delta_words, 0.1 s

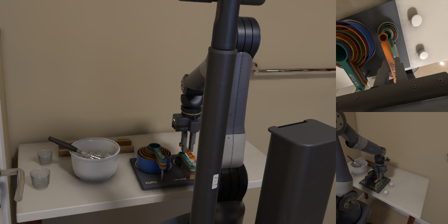R 105 548 1143, 0 100 -1, 95 1 31, 15. Base. Camera 1491, 2 35 94, 100 -7 0

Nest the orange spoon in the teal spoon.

R right 5 down 12 near 1 tipaway 0 close 6 B500500500
